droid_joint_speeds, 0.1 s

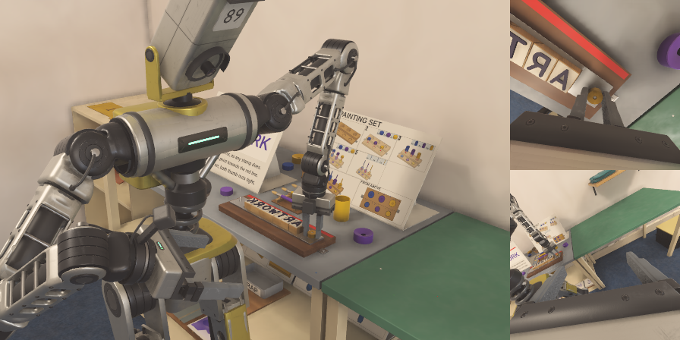R joints 23 46 0 115 -67 84 -32, 388 -172 1141, 10 92 -38, 97 -18 -18, 110. L joints 19 114 -110 134 0 -21 16, 24 415 843, 0 0 -100, 91 41 0, 25. Torso joints 478. Base. Camera 974 -579 1579, -72 59 -37, 64 77 0

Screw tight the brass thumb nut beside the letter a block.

[0.00, 0.00, 0.00, 0.00, 0.00, 0.00, 0.00, 0.00, -0.61, -0.06, 0.45, 0.00, -0.52, -0.01, -1.16, 1.00, -0.001, 0.000, 0.000, 0.00]
